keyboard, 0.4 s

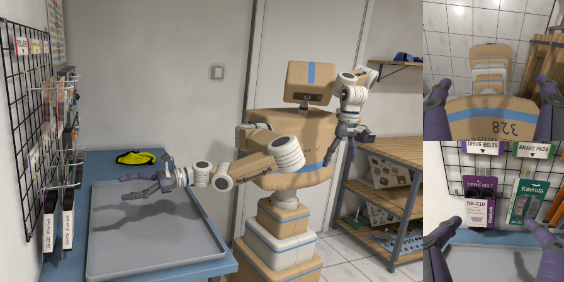R -225 379 766, -93 10 -34, -35 -2 94, 97, tips 0 -57 146, 0 56 147. L 486 329 980, 0 100 0, -88 0 -47, 126, tips 0 75 146, 0 -74 147. Base. Camera 566, 2 28 96, 100 -7 0

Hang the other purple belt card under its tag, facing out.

R> d5 r3 w5 l1
